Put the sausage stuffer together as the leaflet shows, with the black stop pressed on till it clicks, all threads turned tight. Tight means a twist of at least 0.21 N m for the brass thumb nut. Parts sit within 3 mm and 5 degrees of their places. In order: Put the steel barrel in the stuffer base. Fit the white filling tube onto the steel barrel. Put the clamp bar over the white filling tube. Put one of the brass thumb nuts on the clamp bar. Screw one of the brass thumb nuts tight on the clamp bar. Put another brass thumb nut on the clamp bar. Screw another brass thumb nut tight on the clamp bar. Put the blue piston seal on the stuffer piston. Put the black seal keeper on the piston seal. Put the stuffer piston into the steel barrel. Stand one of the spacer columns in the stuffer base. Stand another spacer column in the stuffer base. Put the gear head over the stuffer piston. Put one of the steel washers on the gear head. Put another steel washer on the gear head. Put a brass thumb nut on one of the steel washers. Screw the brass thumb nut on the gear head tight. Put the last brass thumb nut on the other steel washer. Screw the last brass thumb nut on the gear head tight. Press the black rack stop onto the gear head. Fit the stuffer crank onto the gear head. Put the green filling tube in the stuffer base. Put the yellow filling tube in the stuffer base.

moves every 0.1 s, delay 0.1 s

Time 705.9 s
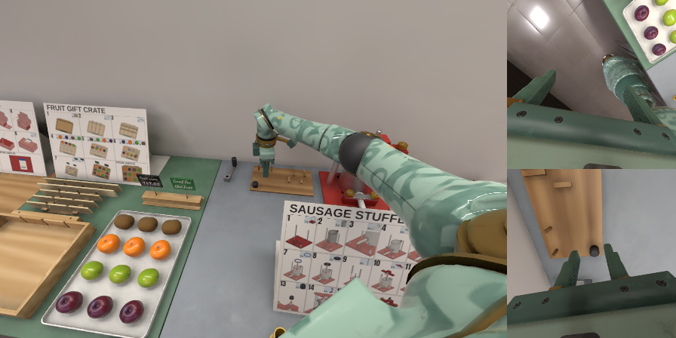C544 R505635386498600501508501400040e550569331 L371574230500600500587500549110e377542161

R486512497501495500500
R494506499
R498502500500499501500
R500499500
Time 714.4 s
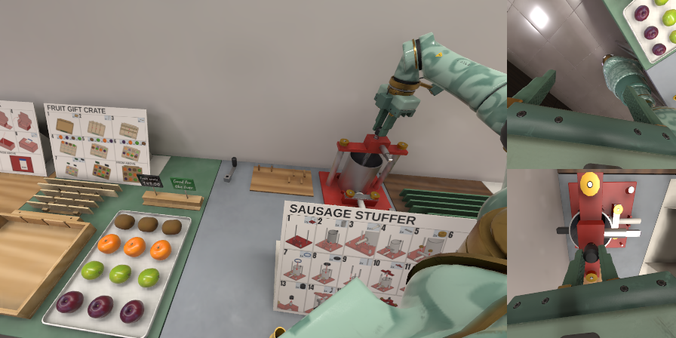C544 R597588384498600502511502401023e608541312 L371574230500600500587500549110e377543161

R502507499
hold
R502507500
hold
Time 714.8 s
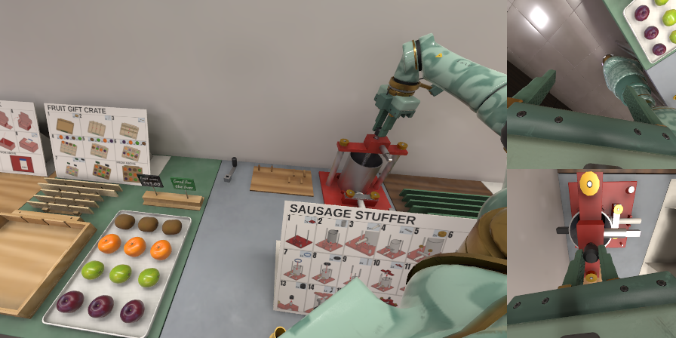C543 R597588385498600502511503401023e608541313 L371574230501600500587500549110e378543161

hold
hold
R502504499
R502501499
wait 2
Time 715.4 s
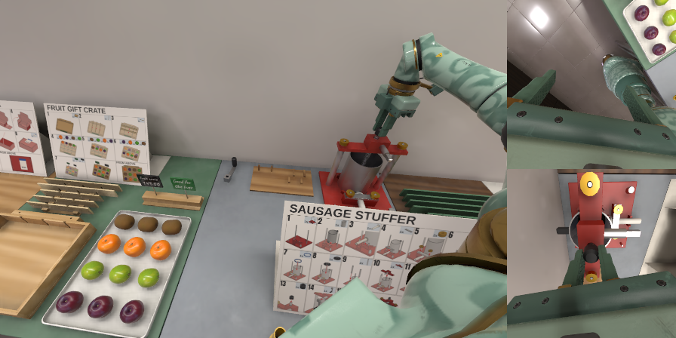C544 R597588384498600502511502401023e608541312 L371574230500600500587500549110e377543161

R501500499
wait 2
R501499500
R501498500
hold
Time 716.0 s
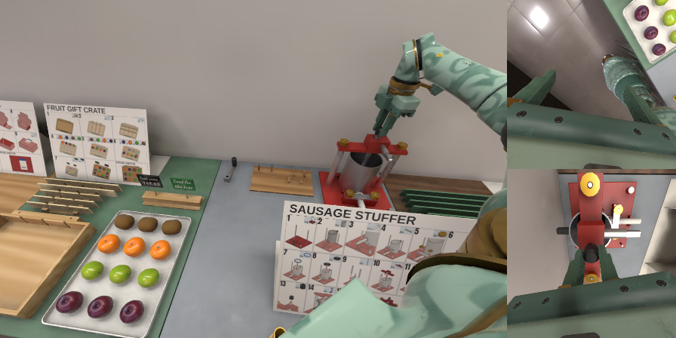C544 R597588384498600502511502401023e608541312 L371574230500600500587500549110e377543161

hold
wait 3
R501499499
R501499499500500500513
hold
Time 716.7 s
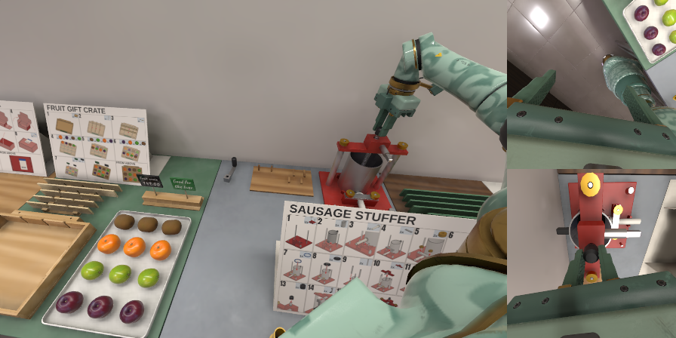C544 R597588384498600502511502401025e608541312 L371574230500600500587500549110e377543161

R500500500
hold
R499499500
R499493499
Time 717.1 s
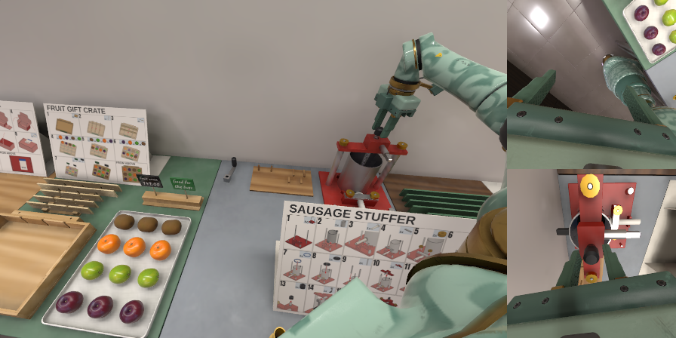C544 R597588384498600501511502401036e608541312 L371574230500600500587500549110e377543161

R498485499500499500500
R493479497501495497500
R483478494501491494514
R467486489502485490500
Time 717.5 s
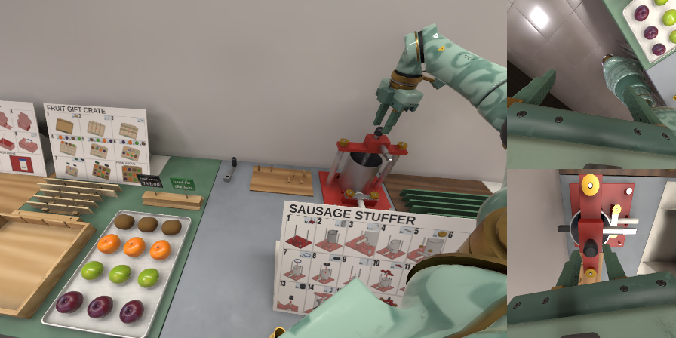C544 R595582383501600502516502401036e607540312 L371574230500600500587500549110e377543161

R452496484504480488500
R444504480504480488500
R443506479504482490500
R450506479504483491500
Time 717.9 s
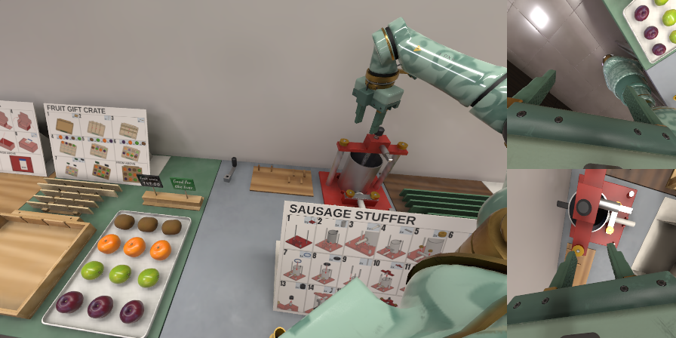C544 R575581376516598510542502409050e606540314 L371574230500600500587500549110e377543161

R459504479505484491500
R472502483504488493500
R484501488503492496500
R493501494
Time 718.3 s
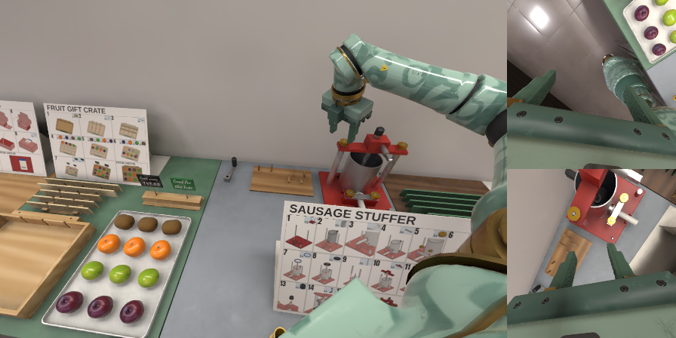C544 R560582369525595521559502419050e604541316 L371574230500600500587500549110e377543161

hold
hold
hold
B500500501
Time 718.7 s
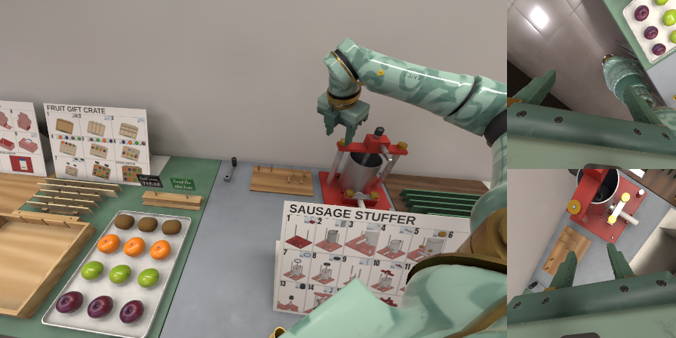C544 R559582368525594522561502421050e604541316 L371574230500600500587500549110e377543161

B500500511
B500500528
B500500544
B500500554
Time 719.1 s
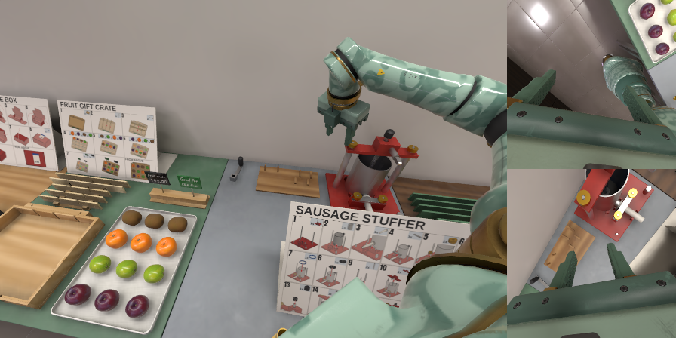C544 R559582368525594522561502421050e604541316 L371574230500600500587500549110e377543161

B500500555
B500500546
B500500530
hold
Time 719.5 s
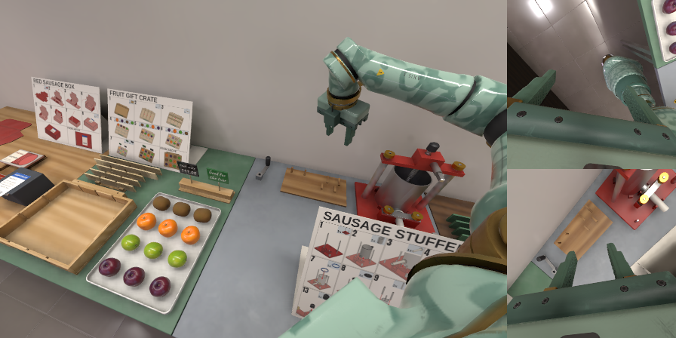C544 R559582368525594522561502421050e604541316 L371574230500600500587500549110e377543162

hold
hold
hold
hold
R496504502501499499500
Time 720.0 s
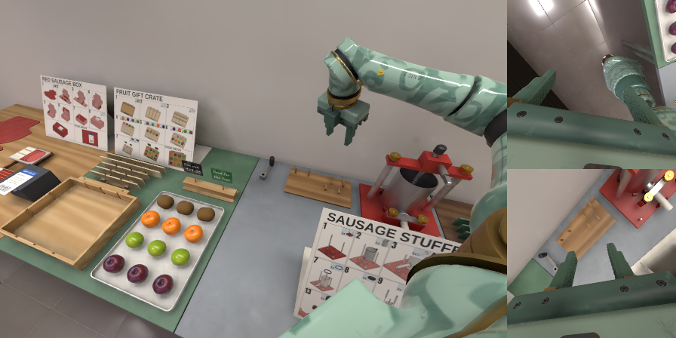C544 R559582368525594522561502421050e604541316 L371574230500600500587500549110e377543161

R491511506502497498500
R483521512504495496500
R475531517505493494500e478508517
R468538522507491492500e469506522
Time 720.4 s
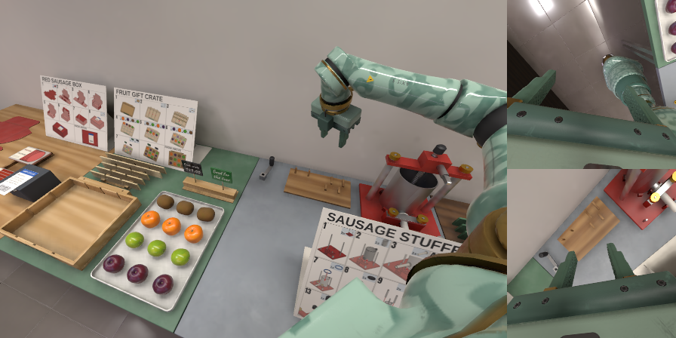C544 R553589372528592526565502424050e598544321 L371574230500600500587500549110e377542161

R464542524509490491500e462504524
R462544525510489492500e457502524
R462544526510489493500e454501522
R461544526510489493500e448503520
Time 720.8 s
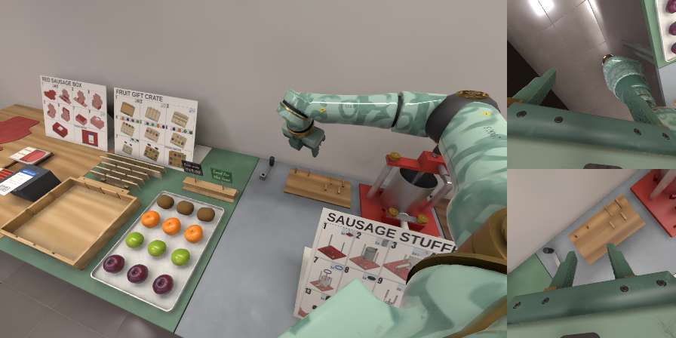C544 R539607382535585541575502433050e581545331 L371574230500600500587500549110e377543161

R460543526511489493500e444506516
R460543525511489493500e439509512
R461543524511489494500e443519505
R464539522510489495500e448525499
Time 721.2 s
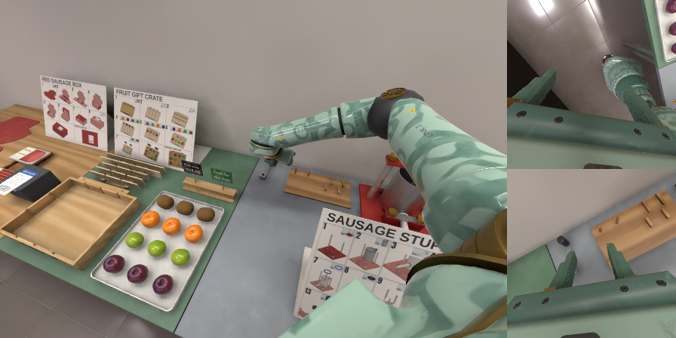C544 R523626393536573557583501445050e556550336 L371574230500600500587500549110e377543161

R468534519509490496500e454526495
R477524514506493498500
R486515508504496499500
R493506504
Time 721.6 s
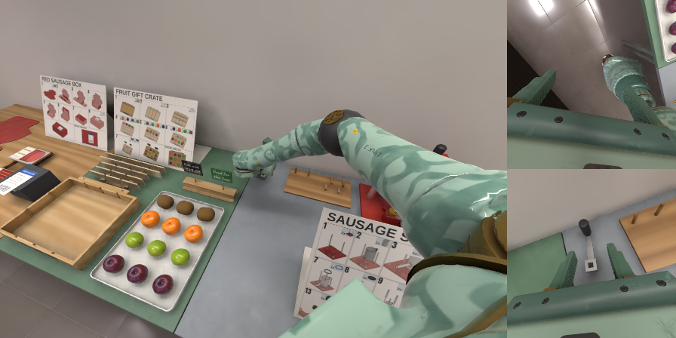C544 R511638400533565568589502455050e541559334 L371574230500600500587500549110e377542161

R498501501501499500500
hold
hold
R500507499500501500500
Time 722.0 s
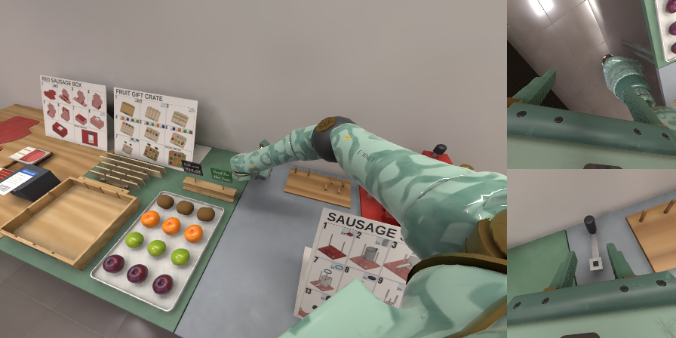C544 R510639401533564570590502456050e541560333 L371574230500600500587500549110e377543161

R499515497499502500500
R498523495498503500500
R499525496498503500500
R500523497499502500500
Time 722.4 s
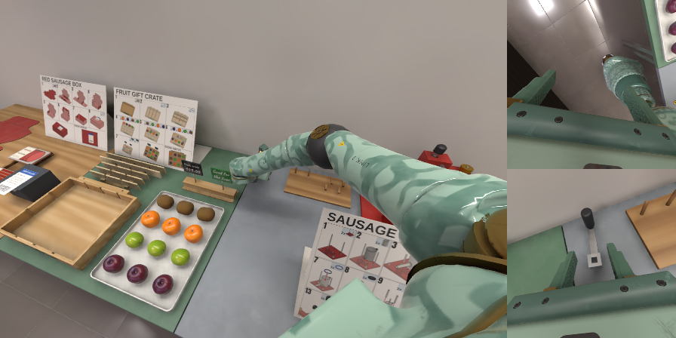C544 R509646400535565567588501453050e536567330 L371574230500600500587500549110e377542161

R500517498
R500509499
hold
hold
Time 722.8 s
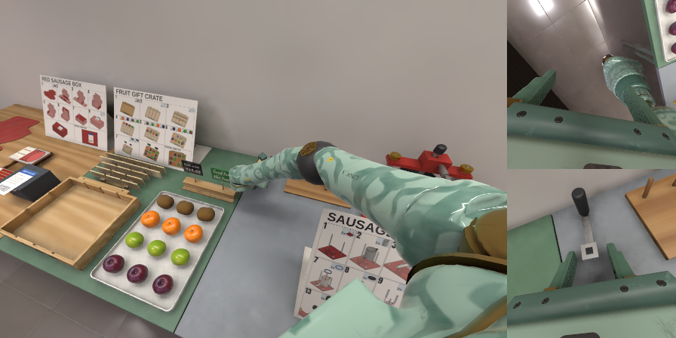C544 R509652400536565567588501452050e533571328 L371574230500600500587500549110e377542161

R501500500500500500460
R501500500500500500460
R500500499500500500468
hold
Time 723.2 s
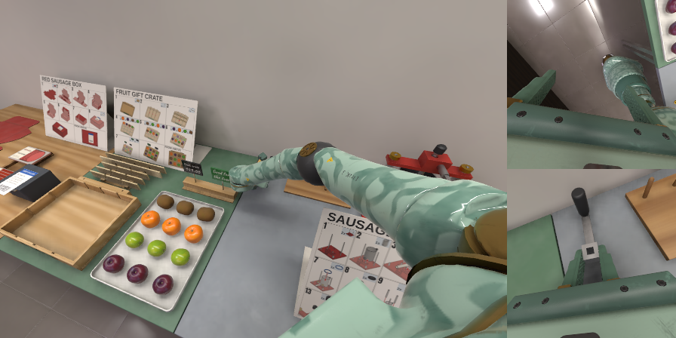C544 R509652400536565567588501452024e533571328 L371574230500600500587500549110e377543161

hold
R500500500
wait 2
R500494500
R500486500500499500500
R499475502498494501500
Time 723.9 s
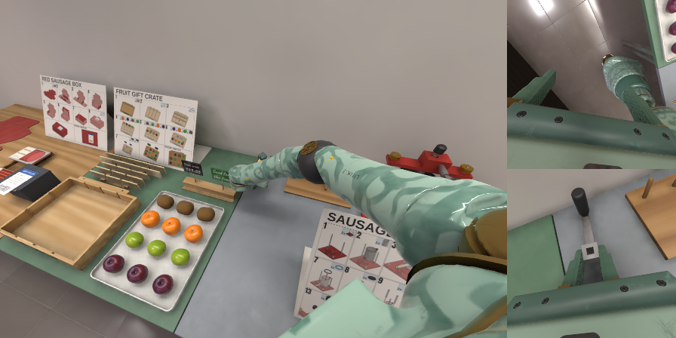C544 R509650399535566567588501452024e535569329 L371574230500600500587500549110e377542161

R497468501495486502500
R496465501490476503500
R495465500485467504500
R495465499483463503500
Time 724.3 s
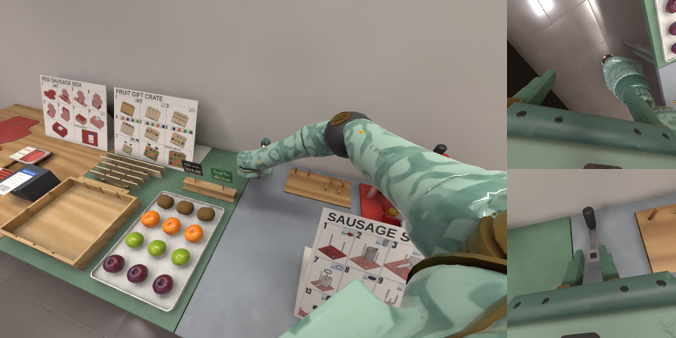C544 R508636399511575565598500483017e553554335 L371574230501600500587500549110e377543161

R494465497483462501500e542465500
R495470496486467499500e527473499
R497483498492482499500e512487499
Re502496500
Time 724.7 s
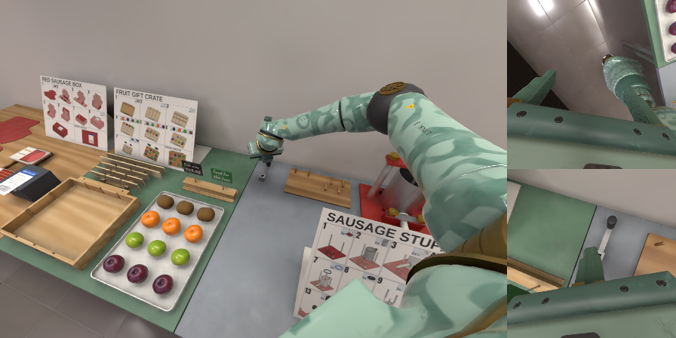C544 R506625398486586550597501525000e565544335 L371574230500600500587500549110e377543161

hold
hold
R500500500500501500540
R501503500502504501540
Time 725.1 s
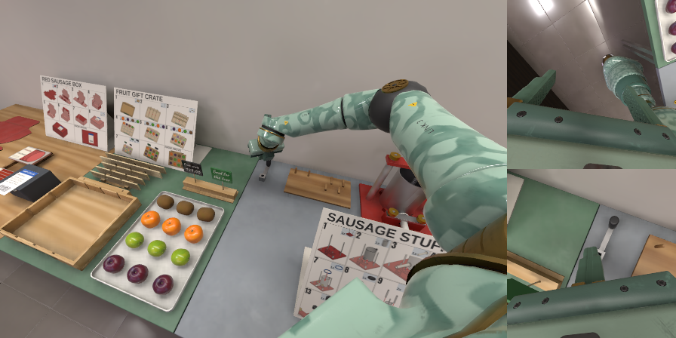C544 R505625398486586549597501525012e565544335 L371574230500600500587500549110e377543161

R501508500506510501538
R503516500511519501500
R504522499515527501500
R504525499517531500500
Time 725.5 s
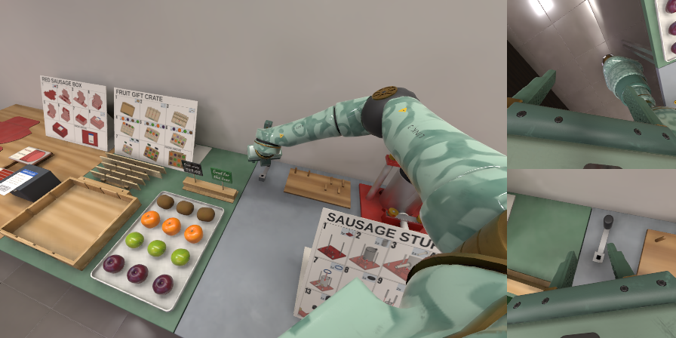C544 R507631398499579561600501500050e560549336 L371574230500600500587500549110e377543161

R504524498517530499500
R503518498514523498500
R503511498509515498500
R502505498
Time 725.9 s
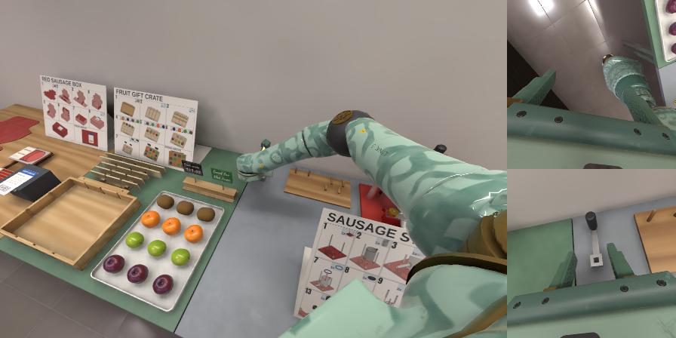C544 R508640398524566571594502467050e546559334 L371574230500600500587500549110e377543161

R501501499501502500500
hold
hold
R501506500
R501514500500501499500
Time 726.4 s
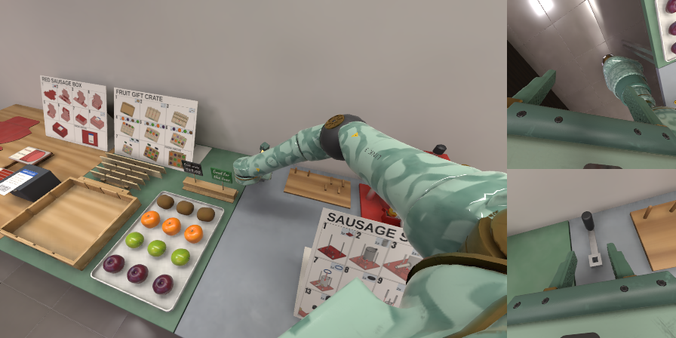C544 R508640398525566571594502465050e544560334 L371574230500600500587500549110e377543161

R500521499
R500524499
R500522499
R500516500
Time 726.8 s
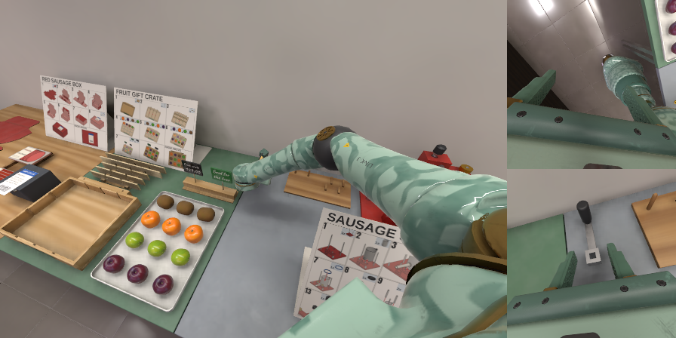C544 R509649398527565571593501464050e540567331 L371574230500600500587500549110e377543161

R500509500
hold
hold
R500499499500500500460
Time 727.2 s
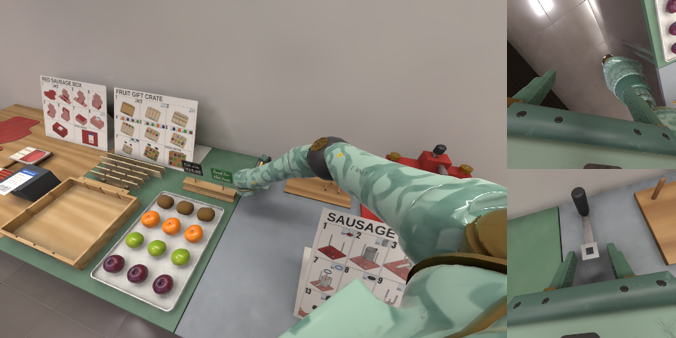C544 R508653398527565571593501464050e539569330 L371574230500600500587500549110e377543161

R500499500500500500460
R500499500500500500461
hold
hold
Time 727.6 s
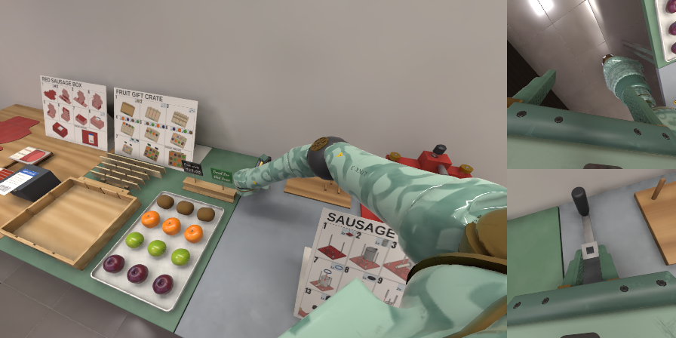C544 R508653398527565571593501464024e539569330 L371574230500600500587500549110e377543161

hold
R500493500
R500485500500499500500
R501474500498494501500
R502465500495488501500
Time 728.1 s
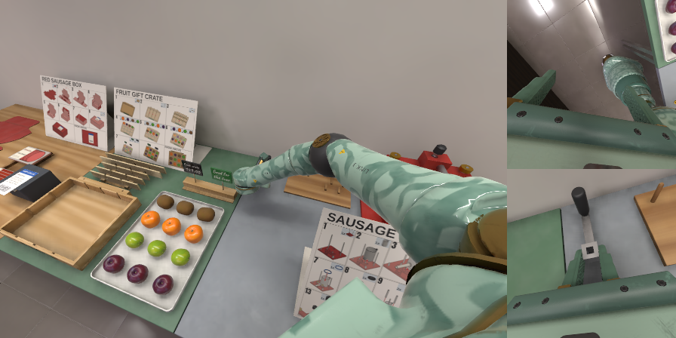C544 R508649398525566571594501466024e543564332 L371574230500600500587500549110e377543161

R503457500490478502500e548455512
R504452498485469501500e559451506
R506448495482464500500e560452499
R506448494482462498500e549456494
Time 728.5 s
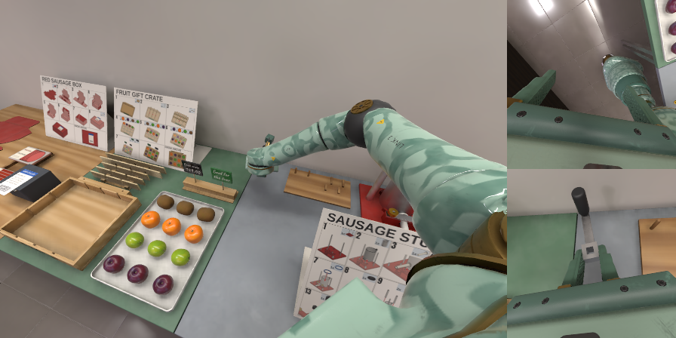C544 R509631397499577563600500501024e565545335 L371574230501600500587500549110e377543161

R506450494484464496500e535463492
R506452494485466495500
R507451494486466493500
R508450494486465491500
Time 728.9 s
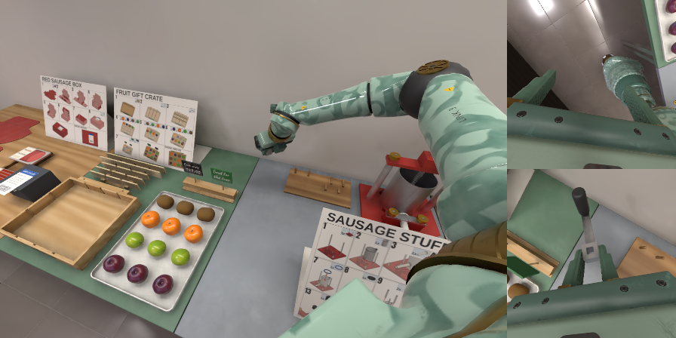C544 R512610394478590538586500550024e577531332 L371574230500600500587500549110e377543161

R509448493487463490500
R510447493488462488500
R510450494491465488500
R509456496493471489500
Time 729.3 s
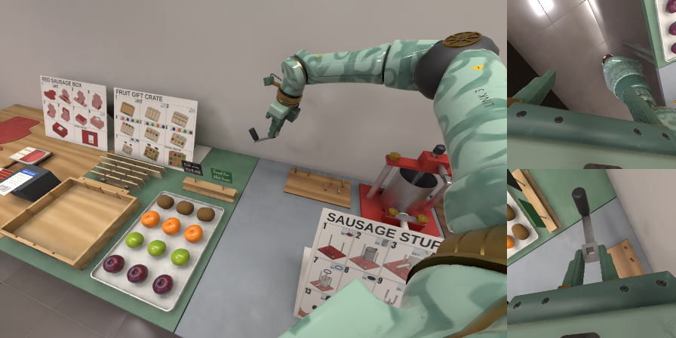C544 R516589391480597510549501587024e572522332 L371574230500600500587500549110e377543161

R507467497496479491500e483488502
R504479498498486494500
R503489499499492496500
R501495500
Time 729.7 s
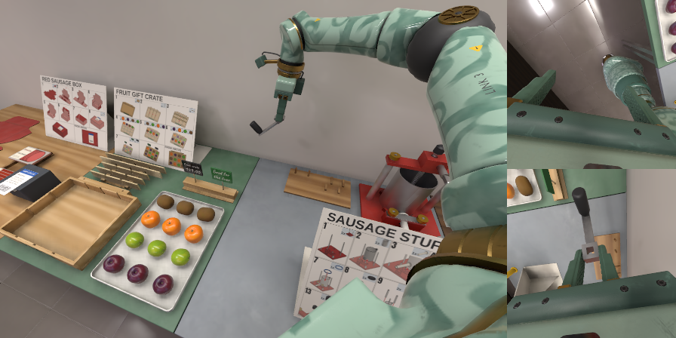C544 R519578390489599501523501597024e567518332 L371574230500600500587500549110e377543161

hold
hold
hold
B497499499
B491496495
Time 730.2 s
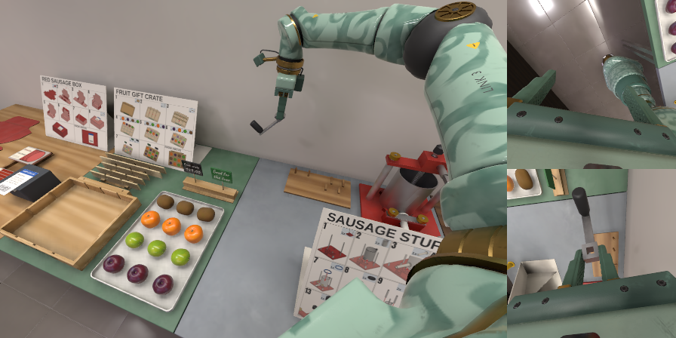C544 R519577390491600501521501598024e567518331 L371574230500600500587500549110e377543161

R501499499500500501500 B482492490
R503498498 B473489486
B464485482
R502498498 B457482478
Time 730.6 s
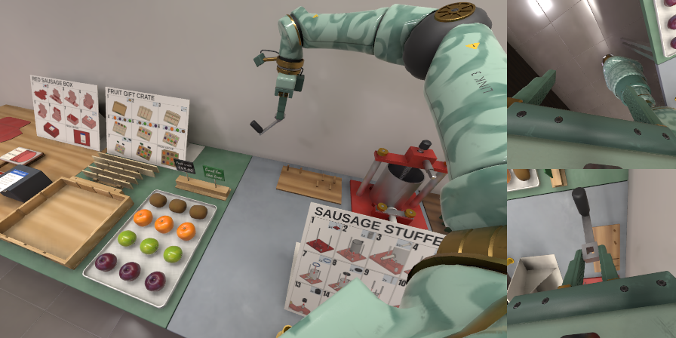C544 R519577390490600501521501598024e570518329 L371574230501600500587500549110e379542160

B451480475
B447479473
B444477471
B442476471
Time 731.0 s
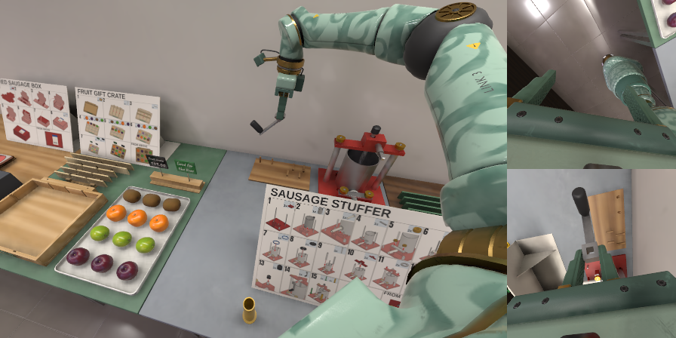C544 R519577390490600501521501598024e571518329 L371574230500600500587500549110e379543160

B443477471
B446478472
B450480474
B456482478
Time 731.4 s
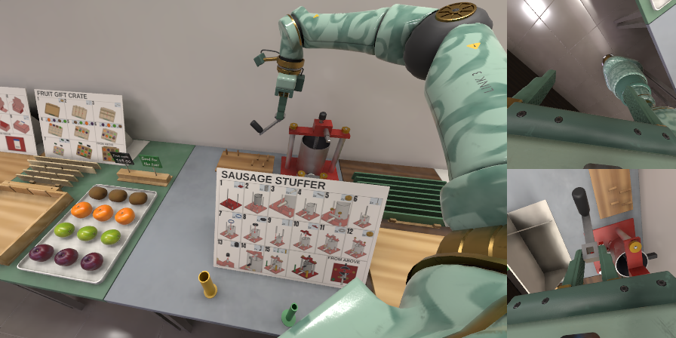C544 R519577390490599501521501598024e570518330 L371574230500600500587500549110e378543161

B463485481
B471488485
B480491490
B489495495
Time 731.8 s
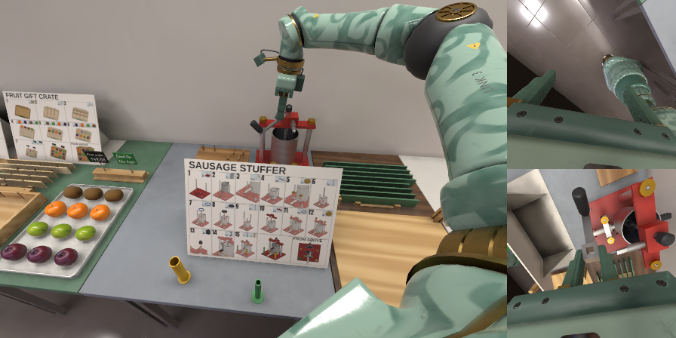C543 R519577390490599501521501598024e567518332 L371574230500600500587500549110e377543161

hold
hold
hold
hold
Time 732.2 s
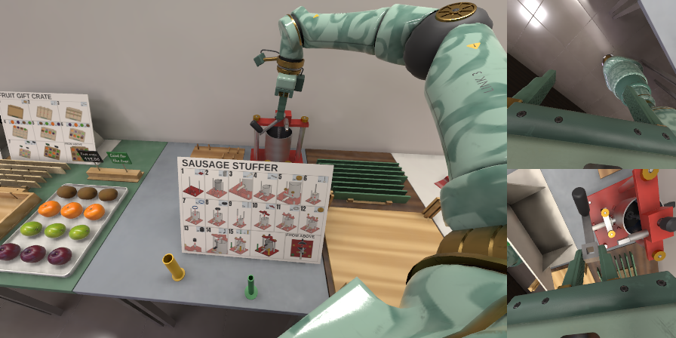C544 R519577390490600501521501598024e567518332 L371574230500600500587500549110e377543161

R501499499500499500500
R502501499500495498500
R503504499499490496500
R506509499499481491500e490505503
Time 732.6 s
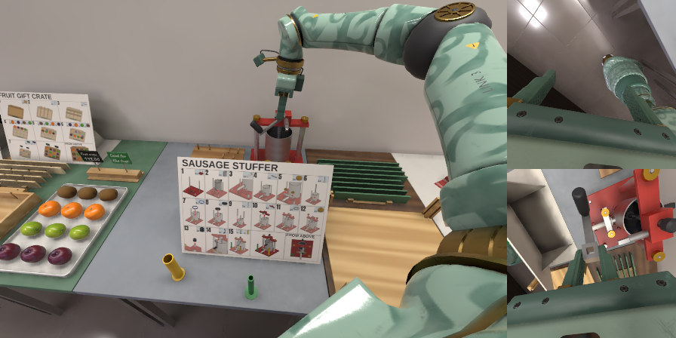C544 R519578390492600500517501599024e566518332 L371574230500600500587500549110e377543161

R508512500500472487500
R510514501502466485500
R510515501503464485500e497504501
R510515502506464485500e504505501
